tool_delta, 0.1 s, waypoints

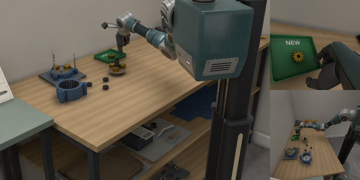R -76 683 1805, -1 100 0, -16 0 99, 25, tips 15 19 124, 15 75 125, 7 43 74, -10 41 66, -21 39 60. Base. Camera 731, 0 45 89, 100 -1 0

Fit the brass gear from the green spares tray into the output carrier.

R549519502500498493501t500499500i500500500m500500499r500500499l500500500 B500500500
